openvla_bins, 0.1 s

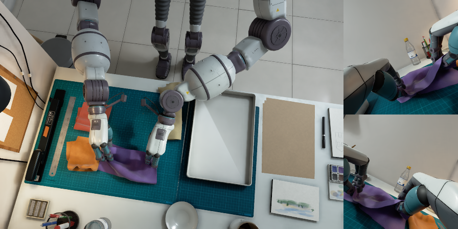R -242 158 977, 11 79 60, -7 61 -79, 0, tips 23 48 154, 30 65 156, 6 60 154. L -83 178 995, -22 70 68, 9 -68 73, 0, tips 20 -48 154, 30 -63 155, 6 -62 154. Base. Camera 1038, 1 -29 -96

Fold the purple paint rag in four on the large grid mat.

128 128 129 128 128 128 0 128 128 128 128 128 128 128 128 128 128 129 130 128 128 128 0 128 128 128 128 128 128 128 128 128 128 128 128
